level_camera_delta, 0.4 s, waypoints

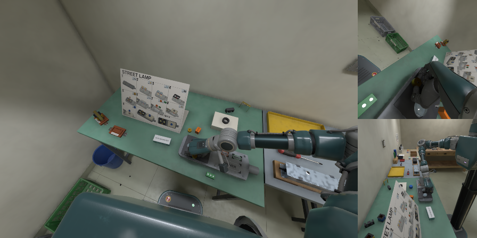R 79 615 198, -2 100 3, -99 -2 10, 9, tips 17 30 107, 17 64 109, 6 45 69, -10 42 62, -21 41 56. Base. Camera 1511, 0 82 57, 100 0 0

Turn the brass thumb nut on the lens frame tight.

R499501499500500500505t495496499i504504499m500500499r500500499l500500500 B500500500
